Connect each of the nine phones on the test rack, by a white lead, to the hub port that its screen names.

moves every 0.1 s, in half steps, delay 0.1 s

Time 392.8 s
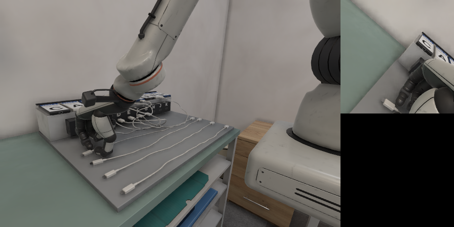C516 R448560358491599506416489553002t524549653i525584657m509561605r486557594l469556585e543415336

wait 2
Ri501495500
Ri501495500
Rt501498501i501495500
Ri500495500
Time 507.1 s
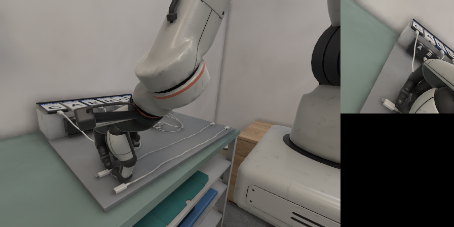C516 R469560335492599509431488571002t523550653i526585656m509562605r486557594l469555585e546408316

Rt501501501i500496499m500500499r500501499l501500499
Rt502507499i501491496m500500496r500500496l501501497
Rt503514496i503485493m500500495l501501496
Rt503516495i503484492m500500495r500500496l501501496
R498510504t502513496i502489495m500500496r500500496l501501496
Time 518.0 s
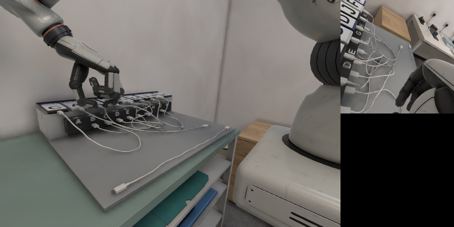C516 R454531369503600496594499534003t525549654i525585657m509561605r486557593l470555584e517430335

R578506528500538494500
R578508542500536494500
R580508548500536494500
R580508548500536494500
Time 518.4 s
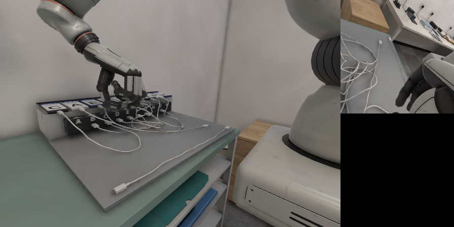C516 R471533377504600496600496506003t525549654i525585657m509561605r486557593l470555584e523426341

R578508548500536494500
R579510549500538494500
R579510549500538494500
R579510547500536494500
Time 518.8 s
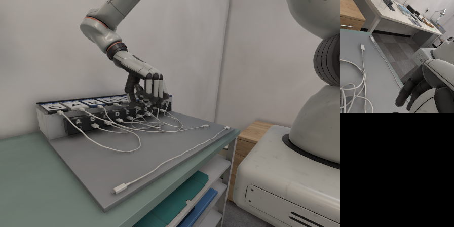C516 R488535387506600495597493478003t525549654i525585657m509561605r486557593l470555584e529424350

R578514545500534494500
R581516545500536494500
R579518544500536494500
R578518542500536494500
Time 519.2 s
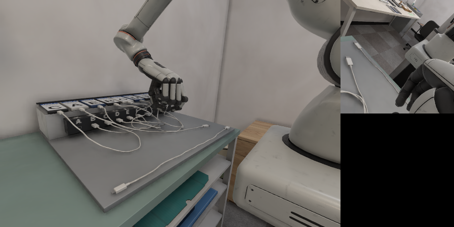C516 R504539396508599492587490453003t525549654i525585657m509561605r486557593l470555584e536423358

R579518544500536494500
R578518542499536496500
R581520542499536496500
R575520542499534496500
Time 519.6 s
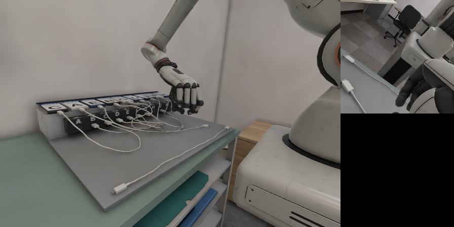C516 R522544406508599489570486430003t525549654i525585657m509561605r486557593l470555584e543424368

R561524539499534496500
R547530536500532497500
R527528526500522497500
R512520516500514497500
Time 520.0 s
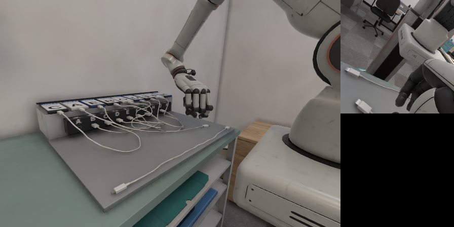C516 R532549413508599486554484417003t525549654i525585657m509561605r486557593l470555584e547428375

R503510506
R501502501503502500500
hold
hold
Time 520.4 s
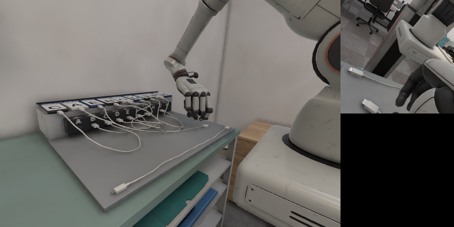C516 R533551414508599486549484415003t525549654i525585657m509561605r486557593l470555584e548431378

hold
hold
R500498497
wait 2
R500500500
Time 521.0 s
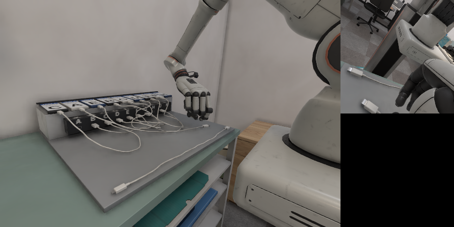C516 R532551414508599486550484415003t525549654i525585657m509561605r486557593l470555584e548430378

hold
hold
R507508502
R514520506500502500500
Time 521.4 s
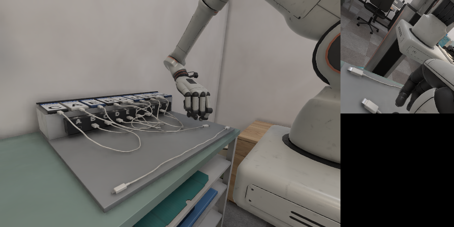C516 R533552415508599486550484415003t525549654i525585657m509561605r486557593l470555584e548431379

R518530511500504500500
R517534512
R511530506
R504524499
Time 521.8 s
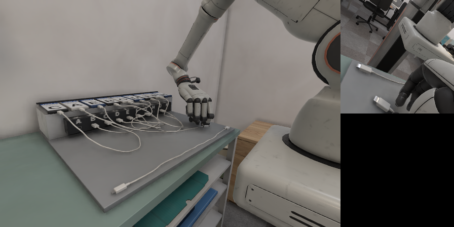C516 R536559417508599486548483414003t525549654i525585657m509561605r486557593l470555584e548435383

R500516497501502501500
R502514496
R503514494t499498503
Rt499498503i500497500
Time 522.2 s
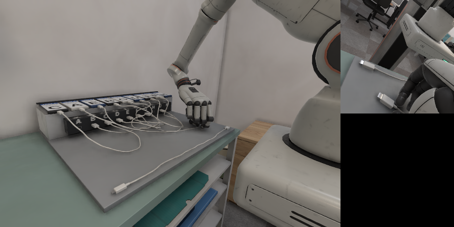C516 R535561417507599487547485413001t525551652i525585657m509561605r486557593l470555584e548435383

Rt499500503i500495500
R503512494
Rt500501503i501495500
Rt500501502i501495500
Rt500502502i501494500
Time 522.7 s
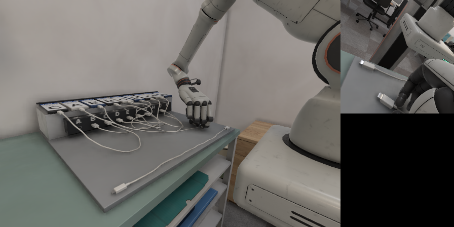C516 R535560417507599487547485413000t525552653i526583657m509561605r486557593l470555584e548435383

hold
Ri500494500
R503514494497498500500t499502501i500494499
hold
Rt500502501i501494499
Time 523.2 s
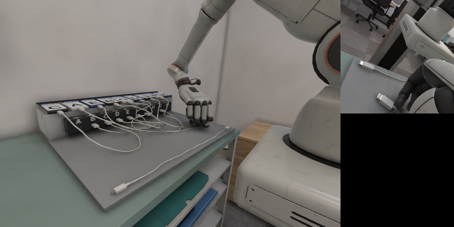C516 R535560417507599487547485413000t525553653i526580657m509561605r486557593l470555584e548435383

Rt500502502
hold
Rt500502502
Rt499502502i500495500
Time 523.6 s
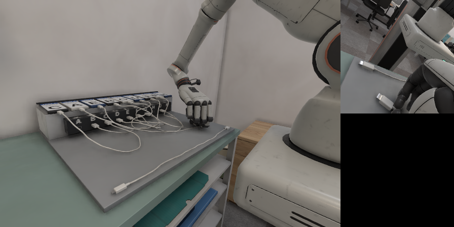C516 R535560417507599487547485413000t525555653i526578657m509561605r486557593l470555584e548435383

hold
Rt500502501
Rt500503501
hold
Rt500503501i501495499
Rt500503501i500499500
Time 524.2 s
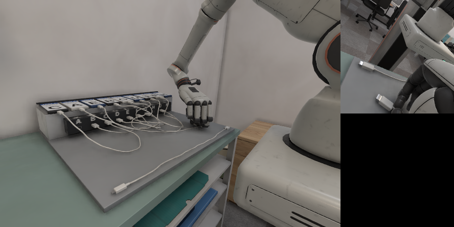C516 R535560417508599487547485413000t525557654i526577657m509561605r486557593l470555584e548435383

hold
Rt500499500i500499499
Rt500501499i501495498m500500498r500500499l500501499
Rm500500497r500500498l500501498
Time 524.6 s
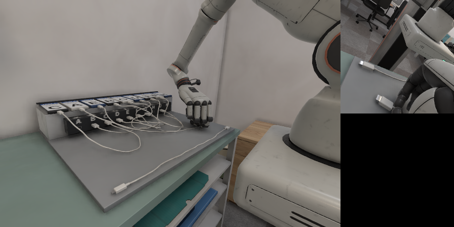C516 R535560417508599486547484413000t525559653i526578656m509561606r486557593l470555584e548436383

R503512497m500500496r500501497l500501497
hold
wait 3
R503510497
R503502497
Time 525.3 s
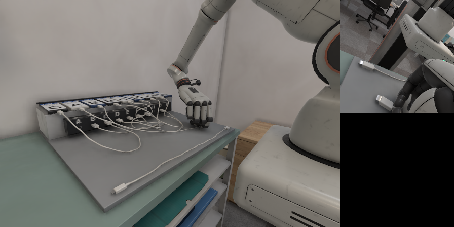C516 R535561417508599486547485413000t525558653i526578656m509562601r486558590l469556581e548435383

R503492497m500500499r499500499l501500499
R503482497
R503472497
R504466496i500496498m500500499r500500499
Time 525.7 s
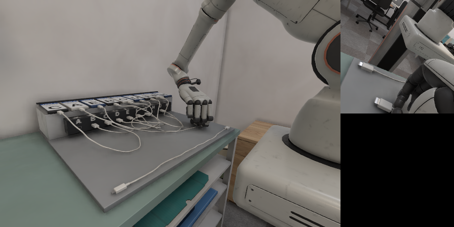C516 R536558417507599486548484414000t525557654i527576656m509561601r486558590l470556581e549434382

R504464496t500504499m500501498r500501498l500500498
R504476496m500501496r500501496l500501497
Ri501496498
Rt501503499
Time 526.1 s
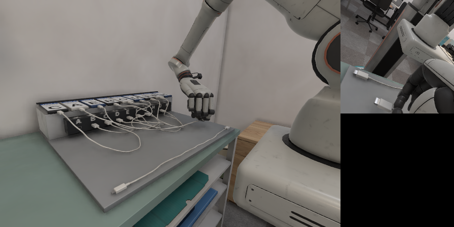C516 R536552416507599486548485414000t524558654i526576656m509562598r486558587l469557579e550431380

Ri501496498
R500498497
R497490494500496500500m500500501r500500501l501500501
R495482491500490500500
